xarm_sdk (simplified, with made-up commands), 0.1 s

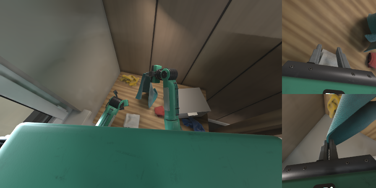R 618 -16 1187, 56 57 -60, -75 5 -65, 4. L 467 169 961, 38 -5 -92, 19 -97 13, 40. Base. Head 3 58. Camera 123 5 1703, 53 3 -85, 5 -100 0
right.set_servo_cartesian([617.9, -15.9, 1187.2, -132.7, 27.3, -67.6])
right.set_gripper_position(29)
left.set_servo_cartesian([466.8, 168.9, 960.6, 171.8, -20.9, 13.8])
left.set_gripper_position(310)
base.move(0.0, 0.0, 0.0)
head.move(3.0, 58.0)

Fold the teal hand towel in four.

right.set_servo_cartesian([607.2, -16.9, 1220.5, -128.1, 30.9, -64.0])
right.set_gripper_position(43)
left.set_servo_cartesian([466.8, 168.6, 960.6, 171.8, -20.9, 13.8])
head.move(2.8, 57.9)
